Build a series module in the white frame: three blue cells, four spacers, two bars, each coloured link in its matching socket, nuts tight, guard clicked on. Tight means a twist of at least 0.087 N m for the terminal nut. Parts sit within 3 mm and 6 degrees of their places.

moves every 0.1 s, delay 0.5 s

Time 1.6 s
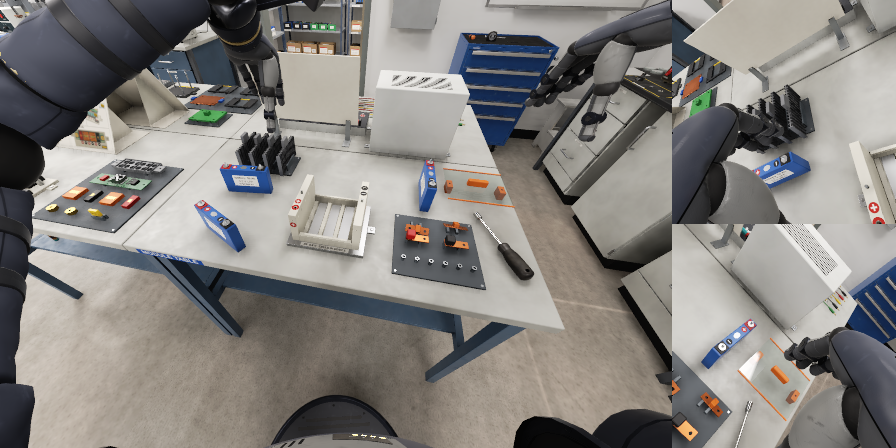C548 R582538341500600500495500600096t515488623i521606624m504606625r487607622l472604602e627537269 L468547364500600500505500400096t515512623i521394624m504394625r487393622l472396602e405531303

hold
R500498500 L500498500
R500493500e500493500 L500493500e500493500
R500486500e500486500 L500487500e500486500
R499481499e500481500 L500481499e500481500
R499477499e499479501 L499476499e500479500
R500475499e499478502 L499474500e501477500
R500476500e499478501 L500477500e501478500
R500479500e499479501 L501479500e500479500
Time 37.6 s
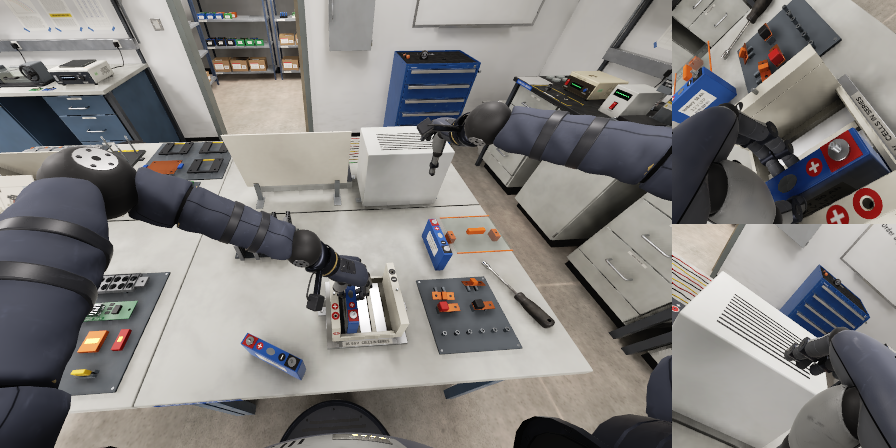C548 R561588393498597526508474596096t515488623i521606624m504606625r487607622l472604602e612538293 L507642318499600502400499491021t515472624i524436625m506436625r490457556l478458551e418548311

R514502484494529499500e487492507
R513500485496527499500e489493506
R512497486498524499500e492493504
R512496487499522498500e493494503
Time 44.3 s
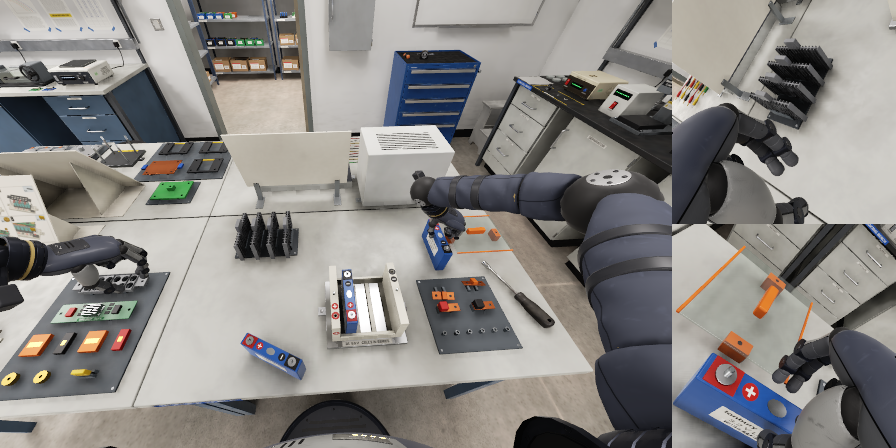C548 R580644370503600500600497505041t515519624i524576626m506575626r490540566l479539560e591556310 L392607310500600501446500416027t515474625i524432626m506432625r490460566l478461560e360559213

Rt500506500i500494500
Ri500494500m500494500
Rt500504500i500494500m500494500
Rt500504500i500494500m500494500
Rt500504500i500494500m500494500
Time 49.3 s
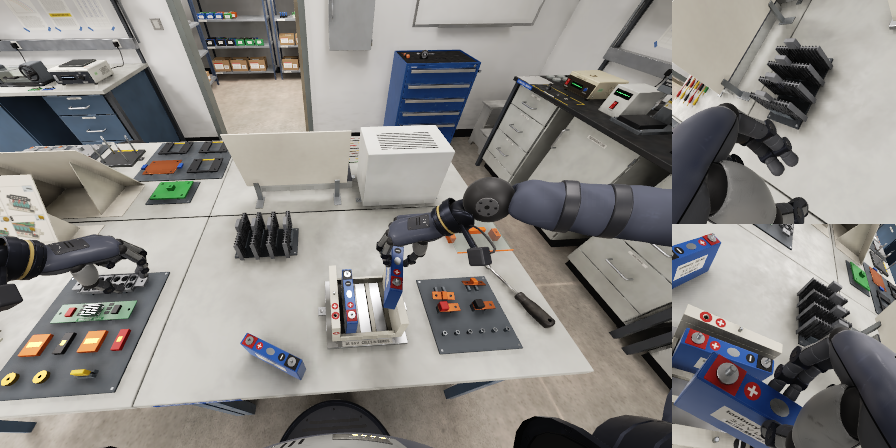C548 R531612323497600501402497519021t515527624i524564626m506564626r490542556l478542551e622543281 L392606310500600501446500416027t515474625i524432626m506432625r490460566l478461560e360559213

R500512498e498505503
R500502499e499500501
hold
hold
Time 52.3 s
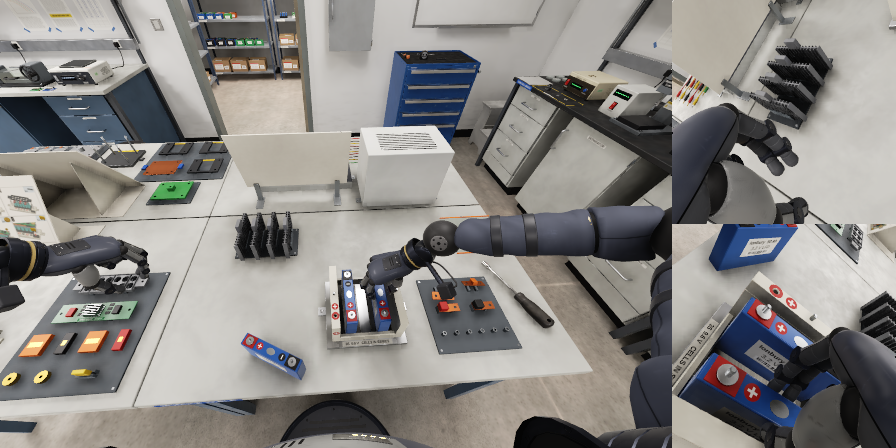C548 R525642320500600500400500495025t514525625i524564626m506564626r490542556l478542551e611555295 L392607310500600501446500416027t515474625i524432626m506432625r490460566l478461560e360559213

R500472500t500502500i500500499m500500499l501498505
R500476500r500499506l501499503
R500482500500499500500l501498505e502492497
R500490500t500501500r500499505e502493498
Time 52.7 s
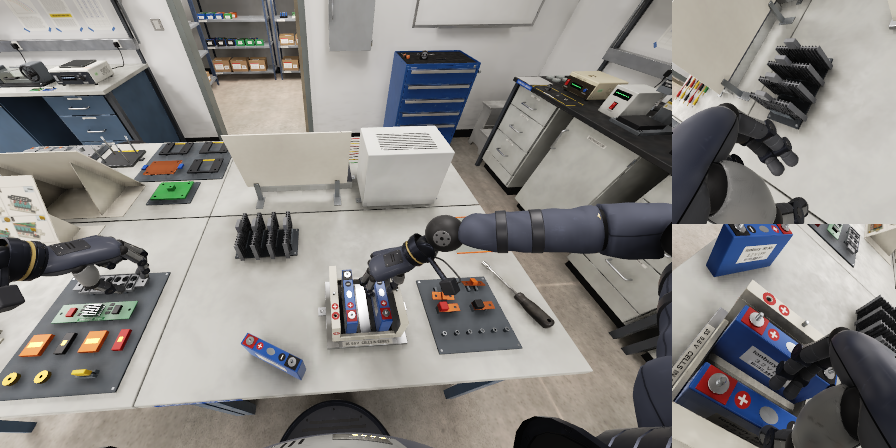C548 R525637320500600500400500495030t514523625i524568626m506568626r490542556l478542551e613553294 L393607310500600501446500416027t515474625i524432626m506432625r490460566l478461560e360559213

Rr500500502
Rr500500502l500500502
hold
B499500501
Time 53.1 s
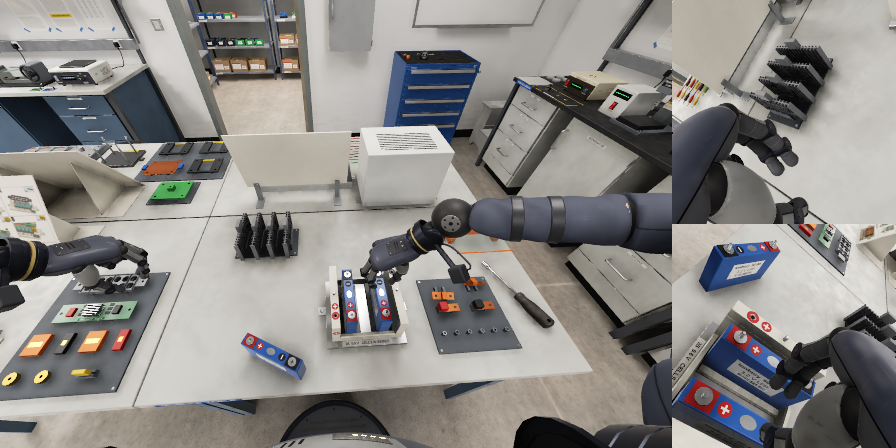C548 R525626319500600500400500495028t515525624i524568625m506568625r490541561l478540555e615549291 L393607310500600501446500416027t515474624i524432626m506432625r490460566l478461560e360559213

B491500511
B478499528
R499498497 L498499495 B465499545
B459498551
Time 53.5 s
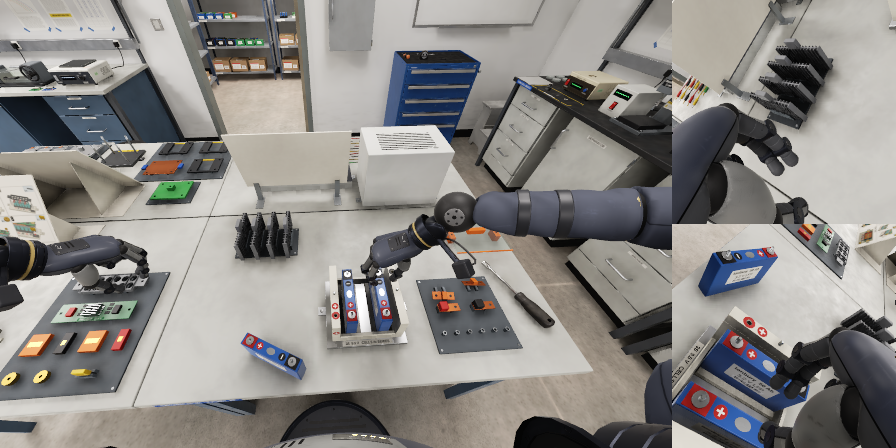C548 R525623319500600500400500494028t515526624i524568625m506568625r490540565l479539559e615547291 L393607310500600501446500416027t515474625i524432626m506432625r490460566l478461560e360559213

B461498549
L501499498500499500500 B470499537
B485500517
R504504508 L505501510
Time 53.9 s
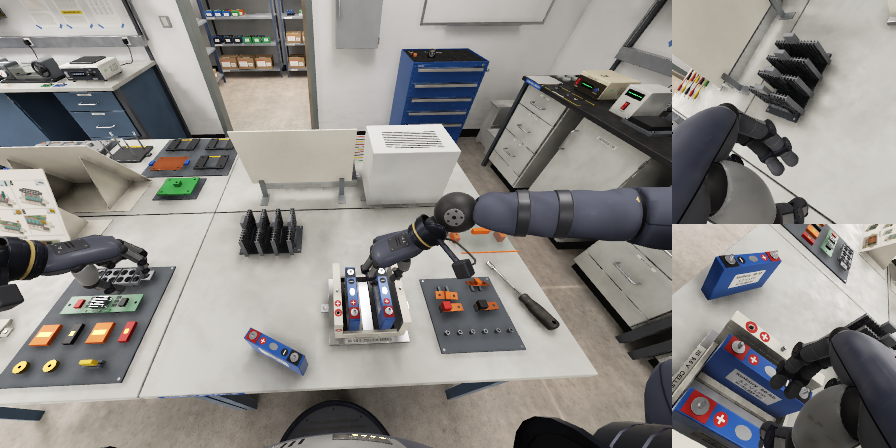C548 R525624319500600499400500494027t515526624i524568625m506568625r490540566l479539560e614547288 L392607309499600500446500416027t515474624i524432626m506432625r490460566l478461560e359559211

L503502510
L500501505499501500500
hold
hold
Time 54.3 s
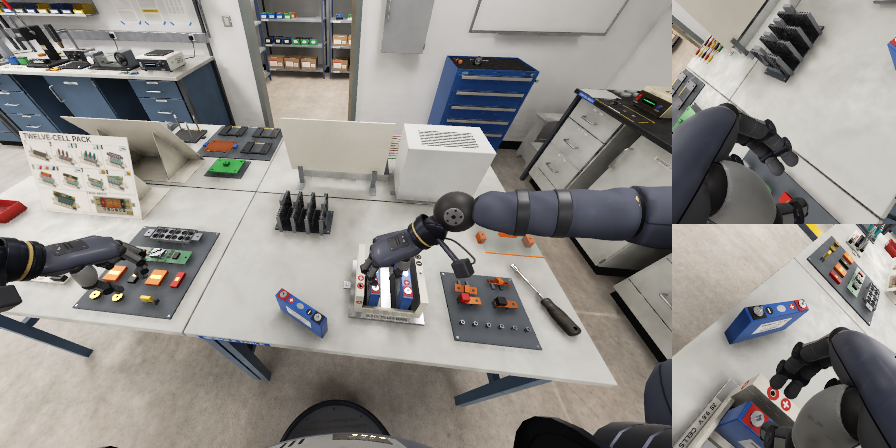C547 R525622321501600501400501494027t515526624i524568625m506568625r490540566l479539560e616547294 L393607310500600501447501415027t515474625i524432626m506432625r490460566l478461560e361560216

hold
hold
L501501503
hold
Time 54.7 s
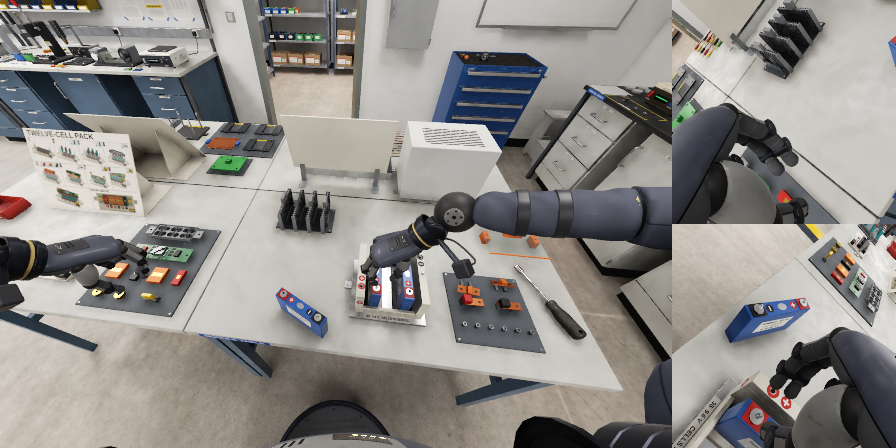C548 R525624319500600500400500494027t515526624i524568625m506568625r490540566l479539560e614547289 L392607309500600500447500416027t515474624i524432626m506432625r490460566l478461560e359559212

R500499499 L500500499t500502500i500498500m500498500
R508497498500504500500 L509502498t500507500i500492500m500492500
R519495499500508500500 L522506500t500507500i500493500
R534492500500513500500 L537510502
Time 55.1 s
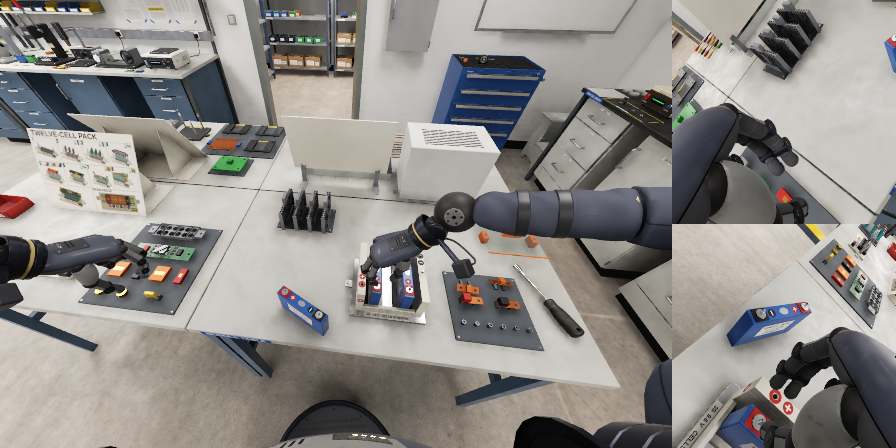C548 R525623320500600500400500494027t515526624i524568625m506568625r490540566l479539560e615547292 L392607310500600500446500416027t515474625i524432626m506432625r490460566l478461560e360559214

R546490501500518500500 L549513503
R552488500500521500500 L555514502501501500500
R553487499500522500500 L557515501
R553487499500522500500 L556516501501500499500
